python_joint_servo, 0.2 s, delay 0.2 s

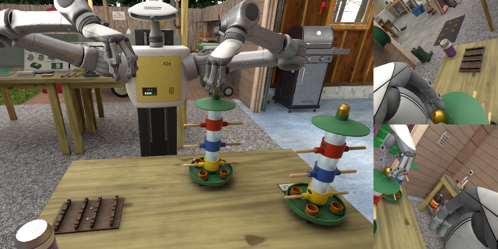R joints 100 85 -67 136 91 -48 41, 525 -127 383, 19 19 -96, 67 69 26, 38, tips 14 24 134, 26 78 135, 7 78 136, -11 43 71. L joints 79 70 -41 129 96 -76 31, 534 145 331, 0 1 -100, -65 76 1, 16, tips 16 -35 133, 26 -67 135, 7 -67 134, -11 -43 66. Torso joints 574. Base. Camera 1180 -80 513, -89 18 -41, 20 98 1
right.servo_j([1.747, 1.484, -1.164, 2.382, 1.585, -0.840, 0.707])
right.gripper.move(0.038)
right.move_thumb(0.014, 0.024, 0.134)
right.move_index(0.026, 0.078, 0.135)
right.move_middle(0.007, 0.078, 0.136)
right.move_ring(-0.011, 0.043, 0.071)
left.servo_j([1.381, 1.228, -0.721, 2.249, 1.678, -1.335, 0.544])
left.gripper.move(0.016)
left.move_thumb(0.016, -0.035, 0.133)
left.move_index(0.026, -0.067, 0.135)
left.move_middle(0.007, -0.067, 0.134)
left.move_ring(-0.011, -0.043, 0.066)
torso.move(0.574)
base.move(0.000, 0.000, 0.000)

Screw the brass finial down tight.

right.move_index(0.025, 0.078, 0.135)
left.servo_j([1.341, 1.072, -0.595, 1.929, 2.133, -1.523, -0.404])
left.gripper.move(0.001)
left.move_thumb(0.017, -0.052, 0.128)
left.move_index(0.024, -0.058, 0.132)
left.move_middle(0.007, -0.060, 0.131)
left.move_ring(-0.011, -0.044, 0.062)
